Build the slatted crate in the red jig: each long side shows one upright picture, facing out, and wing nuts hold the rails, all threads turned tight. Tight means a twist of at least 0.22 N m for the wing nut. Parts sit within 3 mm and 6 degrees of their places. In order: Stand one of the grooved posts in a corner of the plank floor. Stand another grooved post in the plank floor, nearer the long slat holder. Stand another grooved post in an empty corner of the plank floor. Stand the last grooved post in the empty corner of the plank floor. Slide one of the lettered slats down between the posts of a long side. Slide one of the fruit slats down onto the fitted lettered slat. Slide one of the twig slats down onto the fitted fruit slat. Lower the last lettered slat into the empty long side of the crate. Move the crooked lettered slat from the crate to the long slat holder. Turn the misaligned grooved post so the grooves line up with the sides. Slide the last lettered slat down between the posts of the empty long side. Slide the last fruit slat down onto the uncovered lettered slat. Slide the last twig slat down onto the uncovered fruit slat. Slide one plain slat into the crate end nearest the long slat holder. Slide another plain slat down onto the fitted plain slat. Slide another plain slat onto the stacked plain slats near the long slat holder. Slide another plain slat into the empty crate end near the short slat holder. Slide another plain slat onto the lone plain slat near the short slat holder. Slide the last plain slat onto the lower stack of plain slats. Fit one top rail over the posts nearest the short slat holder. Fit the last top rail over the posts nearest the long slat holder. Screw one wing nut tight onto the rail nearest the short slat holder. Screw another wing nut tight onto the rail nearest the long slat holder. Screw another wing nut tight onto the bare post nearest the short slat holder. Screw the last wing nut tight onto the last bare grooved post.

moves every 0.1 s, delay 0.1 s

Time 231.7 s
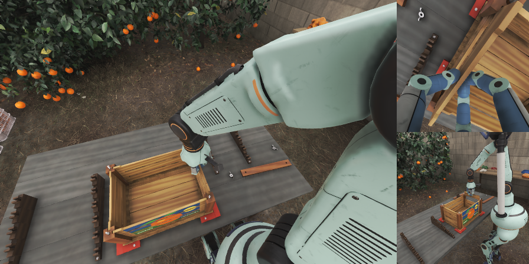C552 R503633312508600502406509467003t500488647i505505646m493505645e542508268 E482552

R500520500
R500517500
R500514500
R500510500
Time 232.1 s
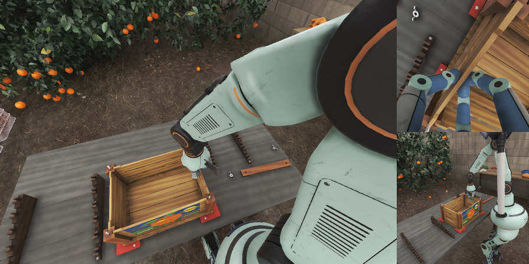C552 R504640312509600502406509467003t500488647i505505646m493505645e539510272 E482552

R501505500
R500502500501500500500
hold
hold
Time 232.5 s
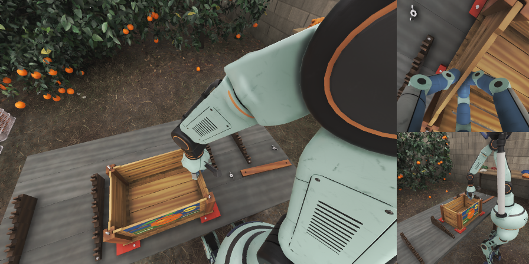C552 R504642312509600503406509467003t500488647i505505646m493505645e537511273 E482552

Rt500511494i491492493m509493494
Rt500504498i497497498m503498498
Rt500499500i501501500m499501500
Rt500497500i503501500m497502500
Rt500496500i504502500m496502500
Rm498501500
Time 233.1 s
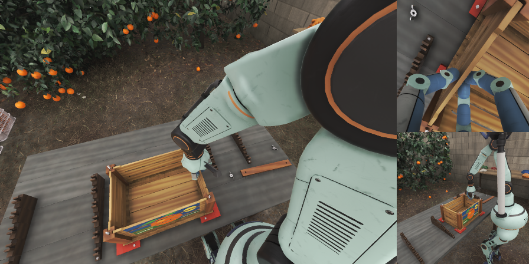C552 R504642312509600503406509467009t500485647i507507646m491507645e537511273 E482552

hold
Ri505502500m498500501
Ri505501500m497500501
hold
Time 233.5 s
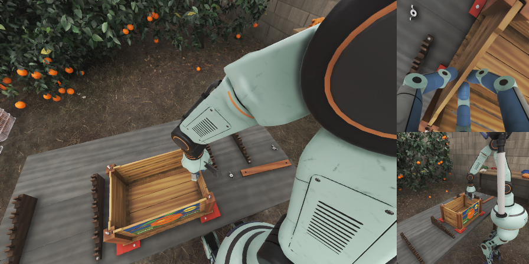C552 R504642312509600503406509467013t500483647i510508646m489508645e537511273 E482552

Rt500501500m498501501
Rm498501501
hold
R500497500t500494499i506502500m494503500
R500486500t500482499i516508500m484509500
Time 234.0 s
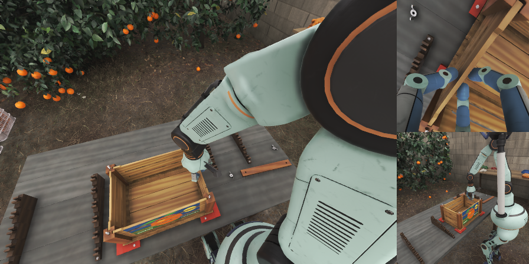C552 R504642312509600503406509467017t500484647i514509646m486508647e537511273 E482552

R503476501500502500500t500476500i521511501m479512500
R520479504500513501500
R538489510501525502500
R551502514502530502500
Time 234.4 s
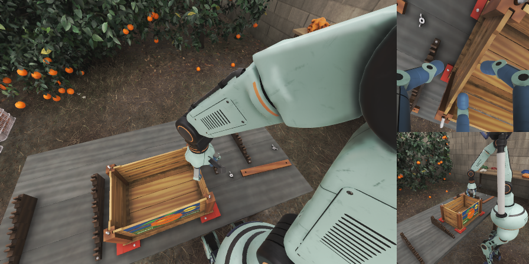C552 R512634314507600502401507485063t500460647i534519647m466520647e545508266 E482552

R557512516502531502500
R561517517501531502500
R563518517501531501500
R563518517501532501500
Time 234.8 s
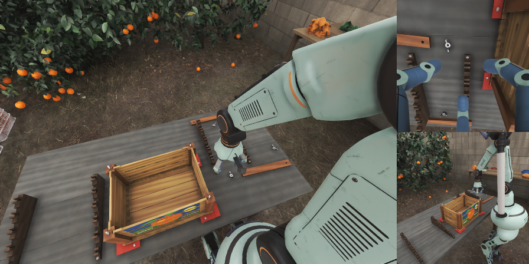C552 R537640321504600501405504531066t500459647i535520647m464521647e547508269 E482552

R563517516501532501500
R563517516501531501500
R562517517501531500500
R562518517500531500500
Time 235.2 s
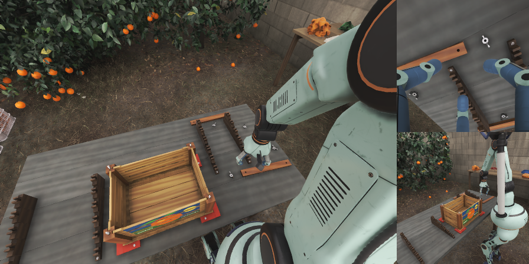C552 R563647328501600500429501571066t500459647i535520647m464521647e552512281 E482552

R561520516500532501500
R551527513500531501500
R538534510500530500500
R520532506500520500500
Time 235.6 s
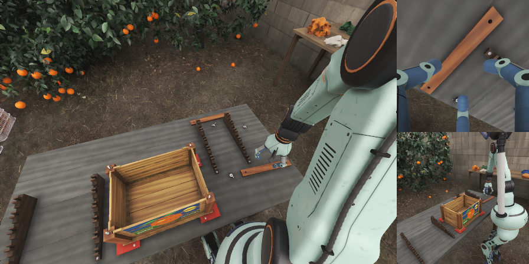C552 R584658334499600499468500595066t500459647i535520647m464521647e564520296 E482552

R507525502500510499500
R501514500500504499500
hold
hold
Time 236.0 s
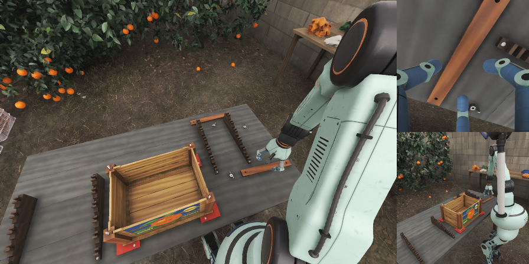C552 R586665335499600499477501597066t500459647i535520647m464521647e567524302 E482552

hold
R500511500t500505500i495497500m504497500
R500521500
R500523500t500505500m504497500
R500519500t500503499i496498499m504498499
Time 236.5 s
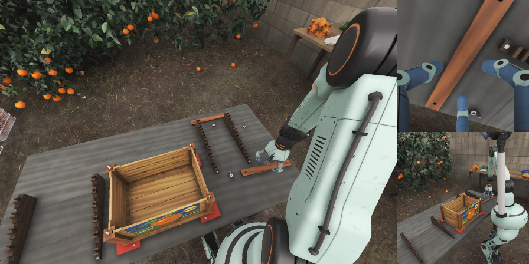C552 R586669335500600499477501597060t500462647i532518647m467519647e568527305 E482552

R500516499t500508498i490494497m510495498
R500513500t500501500i500500499m501500500
R501508501i502501501
R500503500i506503501
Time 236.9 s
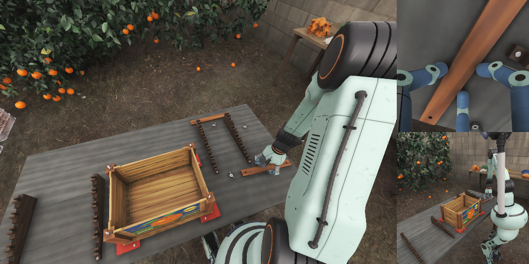C552 R586676335500600499477501597045t500468646i525515645m473515646e570532311 E482552

Ri503502501
hold
Rt500505500i496498500m504498500
hold
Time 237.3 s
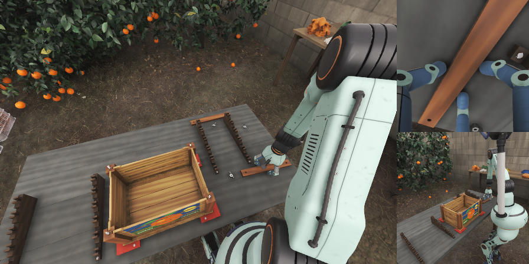C552 R586677335500600499477501597053t500466647i530517647m470517646e570532311 E482552

Rt500505500
Rt500505500i496498500m504498500
Rt500500499i496497500m504497500
Ri501500500
Ri501500500m504497500
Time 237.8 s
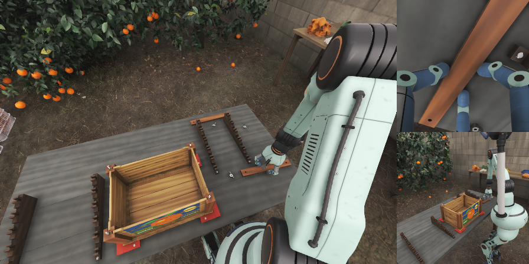C552 R586677335500600499477501597044t500469647i525515647m475515647e570532311 E482552

Rm504497500
Rt500503500i495497499m503498499
Rt500507498i491495497m506496497
hold
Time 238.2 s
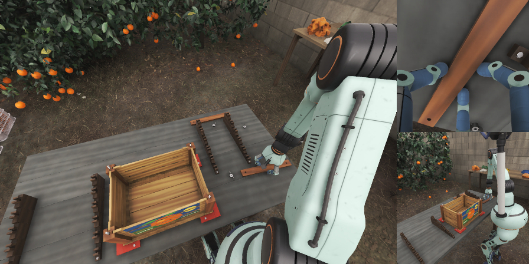C552 R586677335500600499477501597043t500468646i526515647m477514647e570532311 E482552

Rt500507498i495496498m505495498
Ri498496500m503495499
Rt500506499
hold
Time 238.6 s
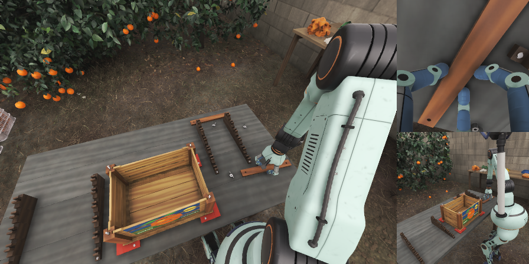C552 R586677334500600499477501597037t500470646i521514645m480514646e570532311 E482552

R500498500i499495499
R500488500501498500500m502494498
R499475499501494500500
R493461497500486500500
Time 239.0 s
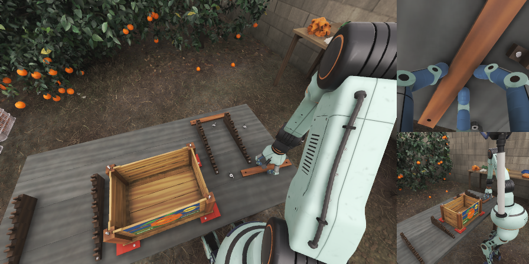C552 R586673334500600500475500597037t500469647i521513646m480513646e569528307 E482552

R486451496499478500500i500495499m501495499
R474451493499473500500i496497498m504497498
R463457490500471500500
R453466488500472500500
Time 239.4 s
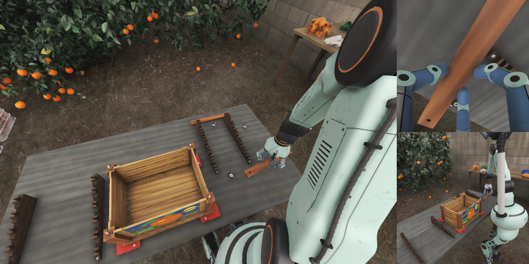C552 R580656333500600500449500586037t500469647i521513646m480513646e561518294 E482552

R448473486499474500500
R446478485499475500500
R444479485500475501500
R444478486500474501500
